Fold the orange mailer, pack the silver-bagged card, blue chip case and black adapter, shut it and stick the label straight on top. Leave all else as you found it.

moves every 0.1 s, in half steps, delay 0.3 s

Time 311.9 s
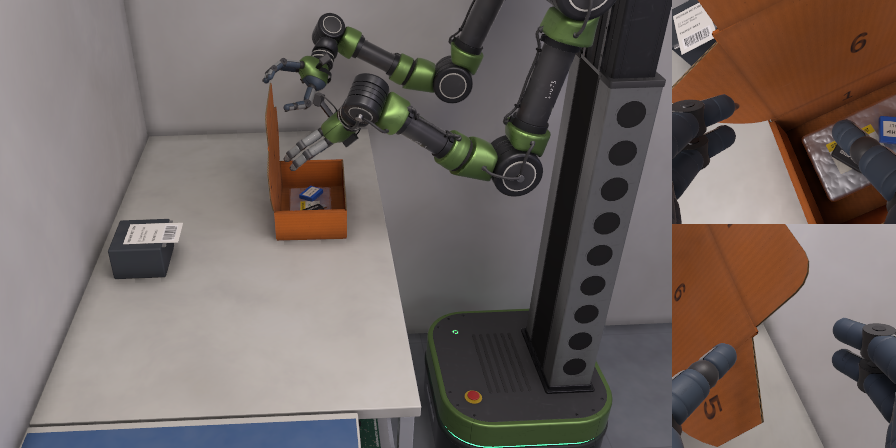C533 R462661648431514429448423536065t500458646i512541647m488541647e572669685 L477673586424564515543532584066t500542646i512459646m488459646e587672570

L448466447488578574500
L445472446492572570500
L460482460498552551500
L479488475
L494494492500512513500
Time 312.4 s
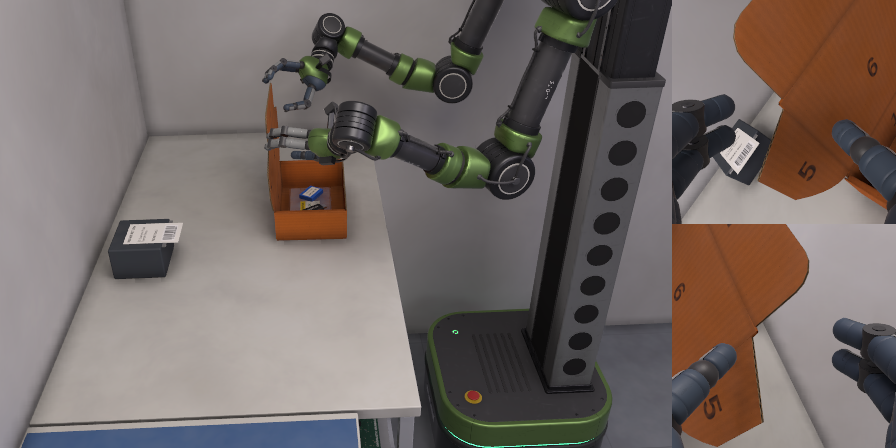C533 R462661648431514429448423536065t500458646i512541647m488541647e572669685 L468663577420527554555567549066t500542646i512459646m488459646e580670564

hold
hold
L503498500
R499500496t500503500i500497500m500497500 L499500506t500497500i500503500m500503500
R491504467501500494500t500506499i500496499m500496499 L487504537500500493500t500494499i500504500m500504500
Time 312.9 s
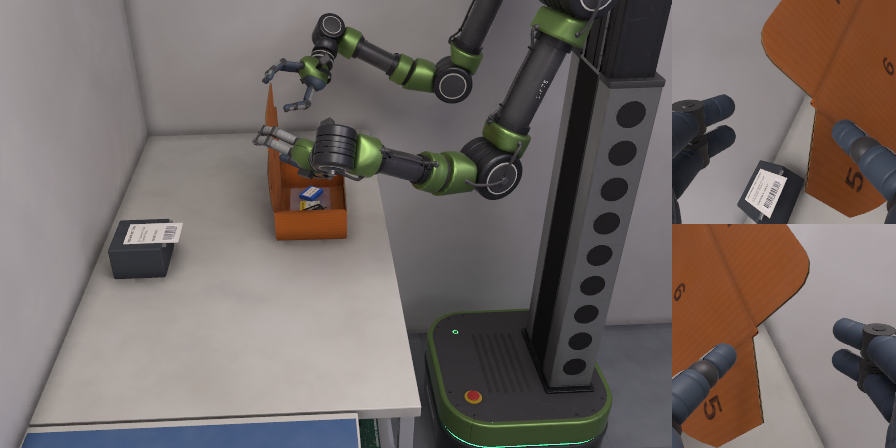C533 R462661648431514429448423536065t500458646i512541647m488541647e572669685 L464661573427514567550577539066t500542646i512459646m488459646e572667558

R484508435499500488500t500503500i500497500m500497500 L476508572499500488500t500497500m500503500
R486508414499500488500i500499500m500499500 L478506594499500488500t500496500i500505500m500505500
R494506412500500500500t500507499i500494499m500494499 L489504593500500500500t500493500i500505500m500506500
R518506437499500538500t500503500i500497500m500497500 L516506565499500538500t500497500i500503500m500503500
R544510465498500578500t500505500i500496500m500496500 L543508538498500578500t500495499i500504500m500504500
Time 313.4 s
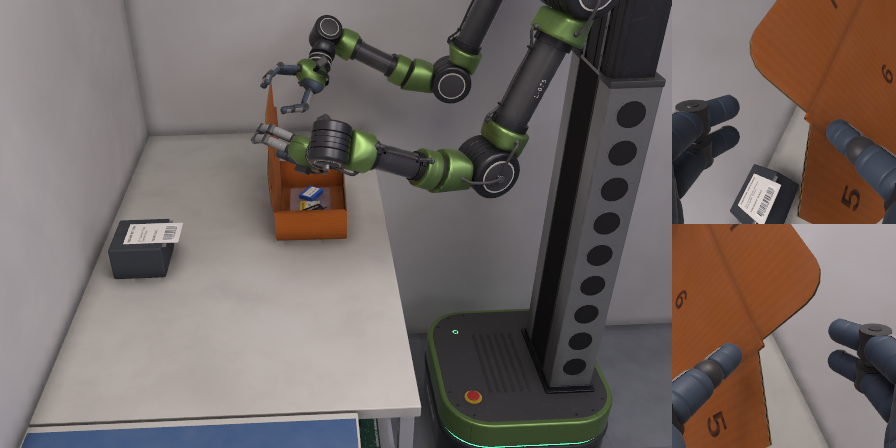C533 R460662642431516429445424536058t500462645i512538647m488538647e571669684 L462662579428516567553575539059t500538645i512463646m488462646e571666559

R564512490497500600500t500512498i500490499m500490499 L565514514498500601500t500488497i500510498m500510498
R576512501496500605500t500515496i500487498m500488498 L575514504496498605500t500499500i500500501m500501500
R572516504496502605500t500522493i500481496m500484496 L573518501496498605500t500492498i500507499m500505499
R564522505497502607500t500519494i500483496m500487497 L563524501496498605500t500485496i500513498m500510498
R551528505499504606500t500515496i500485497m500489498 L550530500497498604500t500479493i500518496m500516496
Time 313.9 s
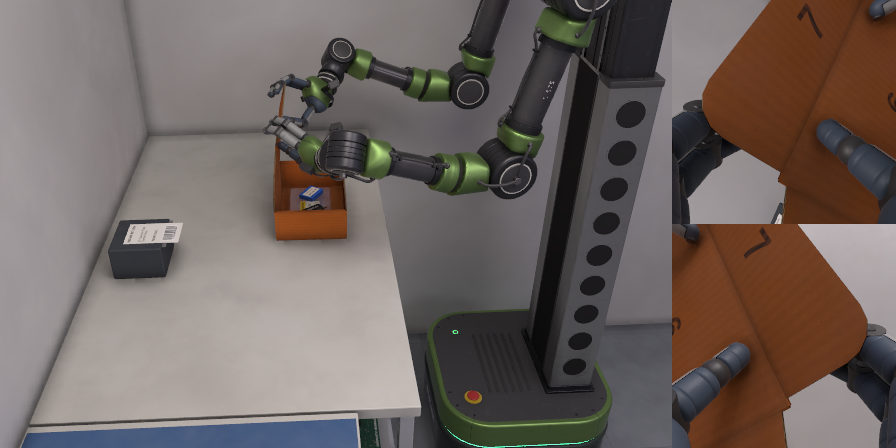C533 R465663632431490429475411537043t500470645i512533646m488529646e581672681 L466663589427490568523589538042t500529644i512468646m488471646e583671566

R539534506498504598500t500508499i500490499m500494500 L540534497497498597500t500487496i500512497m500511497
R535540507t500503500i500494500m500500501 L538542497t500492499i500512498m500509499
R534546505500504527500t500494503i500502501m500508502 L536546498499496526500t500499502i500506500m500502501
R532552503501504492500t500486505i500507502m500512503 L532552499500498490500t500501501i500501501m500499501
R527554503502502469500t500487504i500507502m500511503 L526554501501498467500t500503500i500498500m500496500
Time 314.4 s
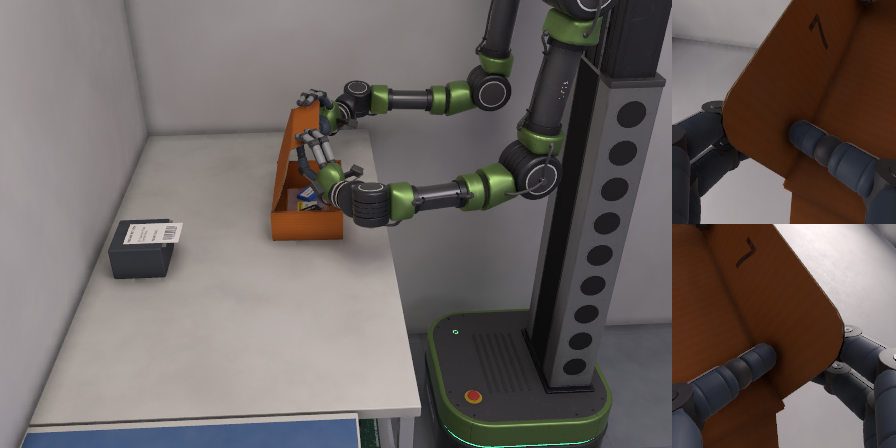C533 R477667632454446429537416540012t500487641i512518644m488513643e595673682 L478667590450446568461584537013t500511639i512479644m488484643e596673568

R517552502502500459500i500505501 L516554501500500460500t500504499i500498499m500497499
R505546504501500462500t500496501i500503500 L506548498501500462500t500500499i500504498m500505498
R496508511501500494500 L496512488500500493500t500500499i500504499m500507498
R491466524500500530500 L491468474499500528500t500502500i500503499m500507498
R491438554498500541500i500499500 L493442443499500538500m500502498
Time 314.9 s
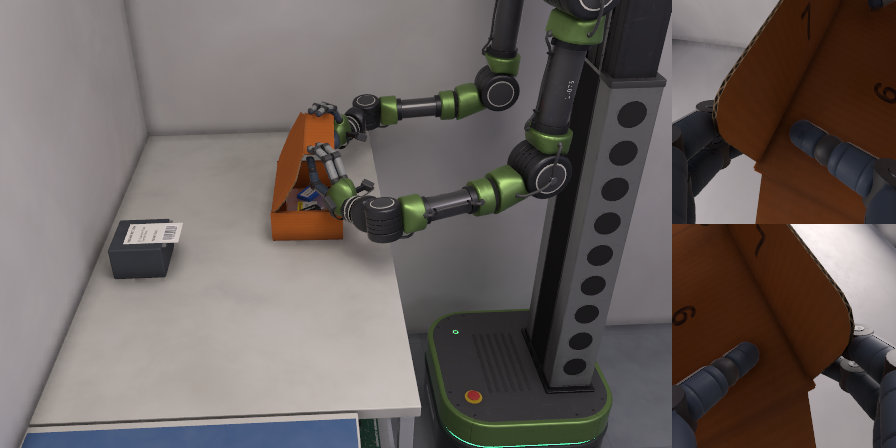C533 R482677633449451430531413539037t500474645i512528647m488528647e600674682 L483676589445450567466587536022t500513640i512474646m488474645e600673570

R496438588498500531500t500496500i500502500m500503500 L499436411500502530500t500503500i500501498m500500498
R499454620t500492500i500507500m500508500 L506454381t500515504i500492500m500489501
R500474634498500504500t500492500 L507474365502502503500t500521505i500488501m500486503
R491492606484494472500 L499494394518506474500t500516504i500490501m500488503
R480506564466488438500i500502500 L484506438538512440500i500497501m500493502
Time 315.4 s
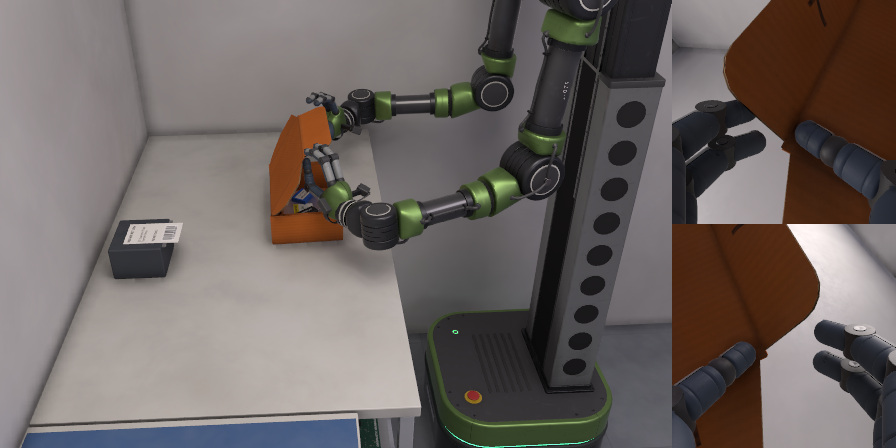C533 R480671642455445430541418539041t500471646i512529647m488528647e598674682 L481671580451445567457583536023t500517640i512474645m488481643e597673568

R471512529453486410500 L472512476550514413500t500502501i500500501m500496501
R467516509450486395500 L466514495555516399500
R465514503453486390500 L466514501551514395500
R464516499458488389500 L465516503546512391500
R464514499465492389500 L465516503539508389500
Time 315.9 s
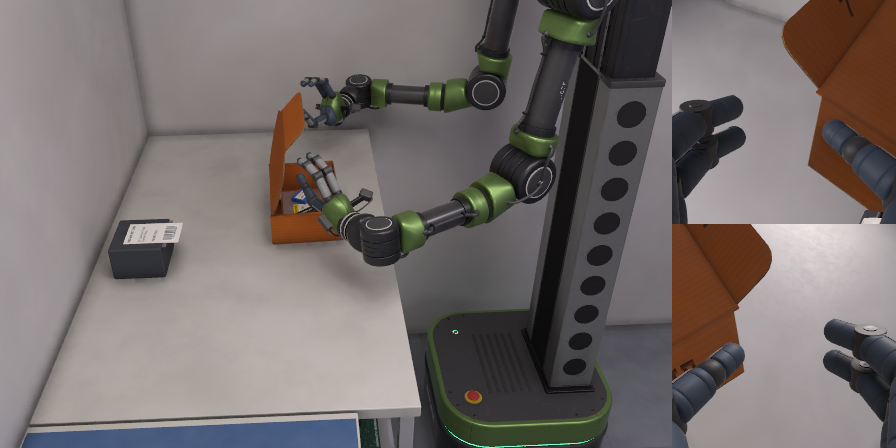C533 R476670659442449436513417555053t500464646i512535647m488534647e595673683 L479670564438449561485583554053t500535645i512465646m488466646e591672563

R463516497472496389500 L464514505532506389500
R464514495481498390500 L464514505523502391500
R464512492489502391500 L465512506517498392500t500501500
R466512488495506392500 L466512508510492393500
R468510487503512393500 L467510509503486393500
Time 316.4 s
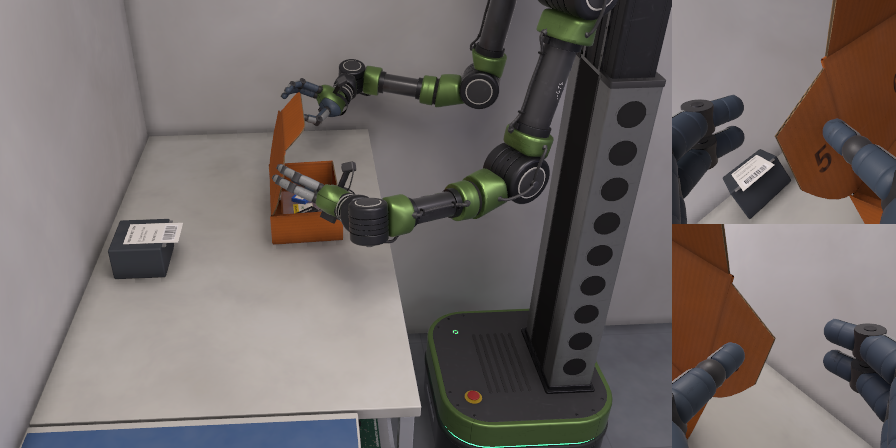C533 R468674659420486441455448573053t500464646i512535647m488534647e590673684 L471674564418488555542552574053t500536645i512465647m488465646e587671561

R469510485509518394500 L468508511497480395500
R472508486513522400500 L472506509495476402500
R482504489512518426500 L480502507495480426500
R491502494508512457500
L498500501498494481500
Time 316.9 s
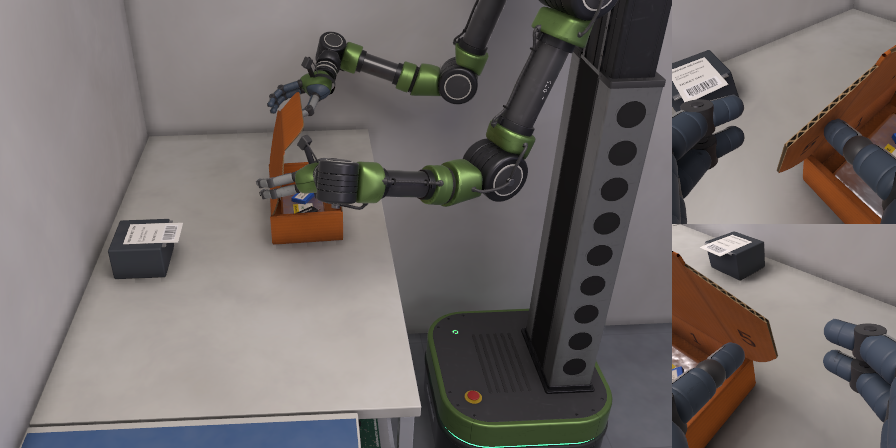C533 R461678656428543446437491577053t500464646i512535647m488534647e576670686 L464678566426544550559510580054t500536645i512465647m488465646e575667558

R503498500 Lt500499500
hold
hold
R485500469497494502500 L499498516502498503500t500501500m500499500
R471500437495488506500 L498498531505496506500t500501500
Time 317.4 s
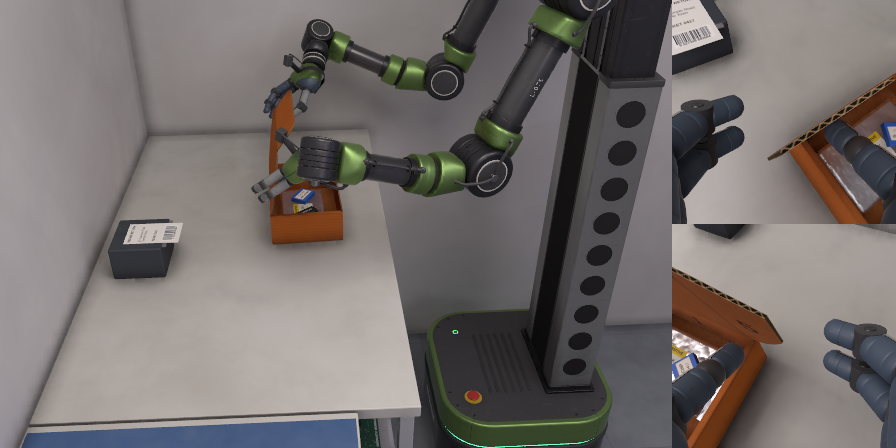C533 R460679655438563453442503581053t500464646i512535647m488534647e567667686 L462679566436563544554497584054t500536645i512465647m488465646e567664557

R476498413495488506500 L502498543
R493498413496494505500t500501500 L508500544502494506500
R514500438498508501500t500505499i500496499m500496499 L518500534500482503500t500494499i500505499m500505499
R527502465498522501500t500504500i500496500m500497500 L528504521501466502500t500492499i500506499m500506499
R529502489497538500500t500505499i500496499m500496499 L530502510503450500500t500492499i500506499m500506499
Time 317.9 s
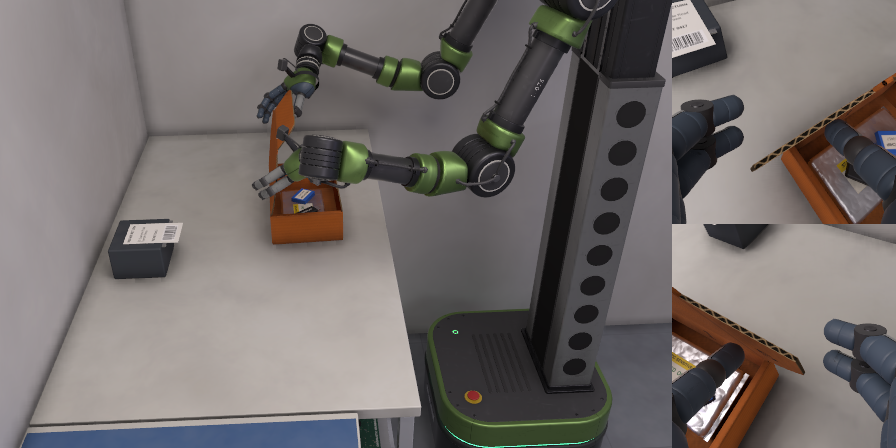C533 R456679646439561449438503578053t500464646i512535647m488534647e564666684 L462679571434561544553496585055t500537645i512465647m488465646e569665558

R525502497496552498500t500512498i500491499m500490499 L528502507504442499500t500499501i500502501m500502501
R520502497493560498500t500501500i500499500m500499500 L520502507507438500500t500498500i500502500m500501500
R519502496492564499500t500506499i500495500m500495500 L519502508507434500500t500489498i500508499m500509499
R521502495493566500500t500513496i500490498m500489498 L518502511508434501500t500479493i500516496m500517496
R523502491493566500500t500522492i500483495m500481495 L520502513508432501500t500477491i500517495m500519495
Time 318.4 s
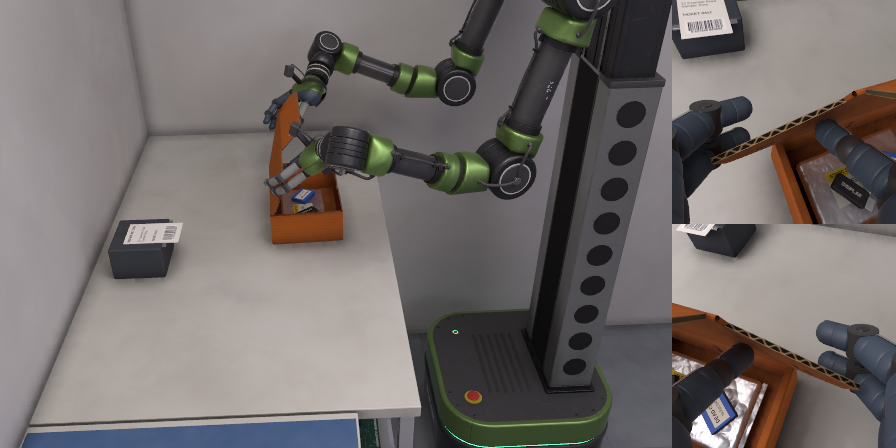C533 R460680640430560462455504589039t500473644i512528646m488529646e572669681 L466680574424560525528496596043t500530645i512471646m488469646e581670564

R523500488491568502500 L520502517507434502500t500482493i500515496m500520495
R522500486492566503500t500516494i500486496m500481494 L520500520507434502500t500486495i500511497m500518495
R522500483492560503500t500512496i500490498m500482495 L519500523506440505500t500489498i500508499m500516496
R522498479495552504500t500512497m500483495 L518498524506448505500i500506499m500515495
R521498477494536502500t500512496i500495499m500483495 L516498525505464504500t500488496i500505499m500515495
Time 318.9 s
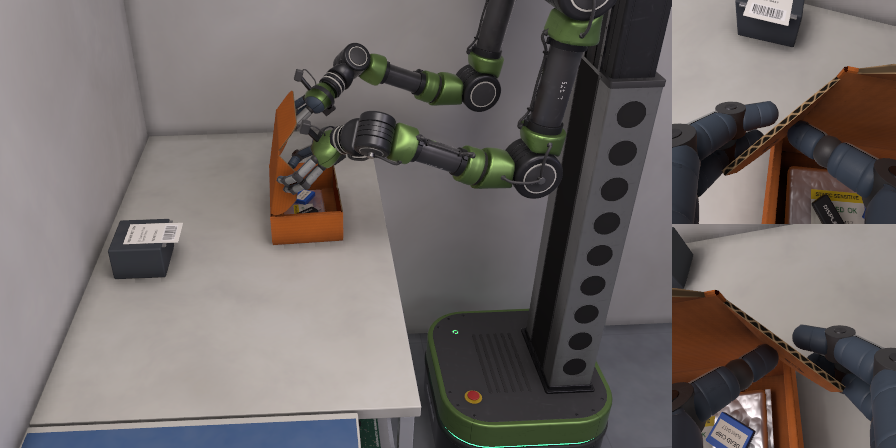C533 R463681639421560493498509600011t500488639i512513642m488521645e587673679 L469681575421560492484491598008t500510639i512489641m488482644e597673570

R519496476494520499500t500512495i500495499m500483494 L515500526504482499500t500487495i500505499m500517494
R516498478495504496500t500512495i500493498 L512500526503496498500i500506498
R515498479496496495500t500511496i500492498m500484495 L509500526504506495500t500489495i500508497m500517494
R511498484496490495500i500490496 L507498520504510495500t500489495i500510496
R509498488498488494500t500511495i500488495 L505498514504512495500t500488495i500511495m500514495
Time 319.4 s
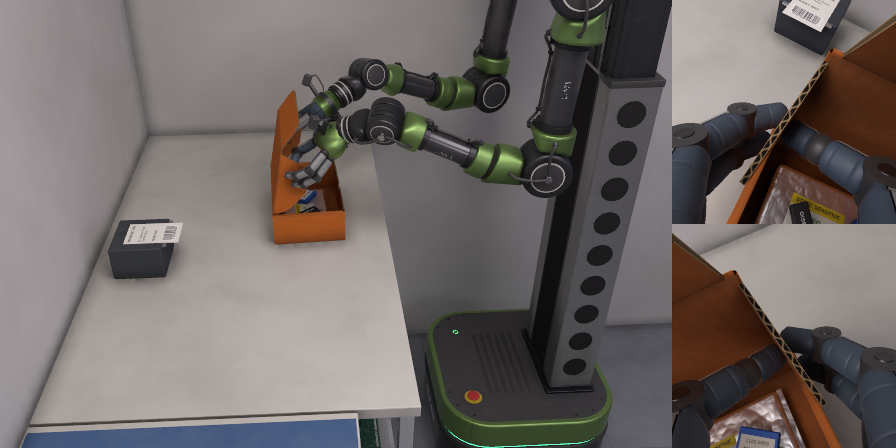C533 R467681635421560513525513596000t500494640i512506641m488514644e592673678 L472681580425560473458488590000t500506640i512494642m488486644e604674572

Rt500513494i500486494m500487495 L506498508i500513494
R506500498499494498500i500485493 L507502502502506499500t500487494i500514494
R516508501503492508500i500484493 L515510504496506508500i500515493
R527520503506488518500 L528520504490510517500t500486493
R538530504510482527500i500484492 L538530504485520524500i500516493m500513495
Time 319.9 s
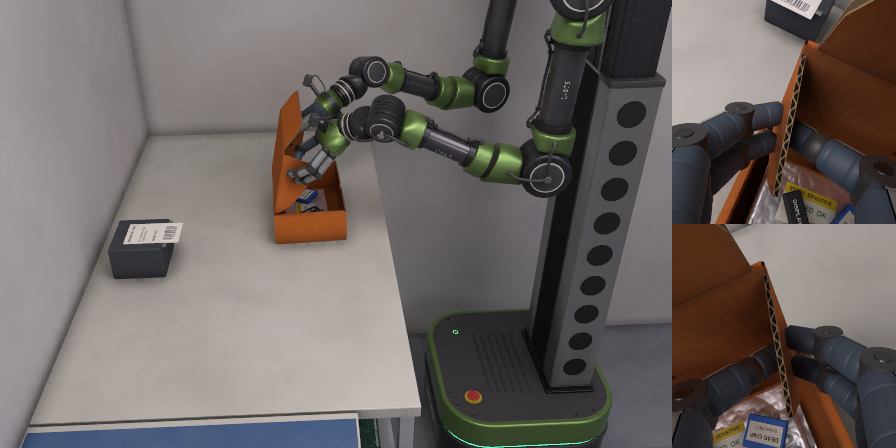C533 R468681633422562508521513597000t500494641i512508643m488510645e592673678 L473681582425562478462487592000t500506641i512493643m488490645e604674572

R540540507511474532500i500483492 L543540501483528528500
R540546513511462534500 L541546495483538530500
R536550515510454537500 L538552491483546535500
R532554516507452540500i500482491m500490496 L534554489486546538500
R527552513504456542500 L528554491490544540500
